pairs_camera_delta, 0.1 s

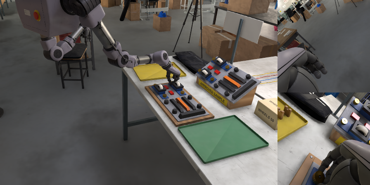R 225 -71 1578, -2 86 51, 95 -14 29, 8, tips 12 34 123, 22 69 126, 5 46 116, -12 43 56, -28 40 51. L -377 -375 1727, -2 87 50, -5 50 -87, 60, tips 15 -9 124, 24 -84 125, 5 -84 125, -11 -40 66, -27 -38 60. Base. Camera 773, 2 -86 -50

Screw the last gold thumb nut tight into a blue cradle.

R: position x=+0 y=-4 z=+3 rotation rx=+0.9 ry=-16.3 rz=-9.5 grip=+11 thumb thumb_x=+2 thumb_y=-6 thumb_z=+1 index index_x=+1 index_y=+6 index_z=+0 middle middle_x=+0 middle_y=+15 middle_z=+5 ring ring_x=+0 ring_y=-1 ring_z=+3 little little_x=+0 little_y=+0 little_z=+2 | L: position x=+0 y=-1 z=+1 grip=-1 thumb thumb_x=+0 thumb_y=+0 thumb_z=+0 index index_x=+0 index_y=+0 index_z=+0 middle middle_x=+0 middle_y=+0 middle_z=+0 ring ring_x=+0 ring_y=+0 ring_z=-1 little little_x=+0 little_y=+0 little_z=+0 | base forward=+0 left=+0 turn_left=+0.0
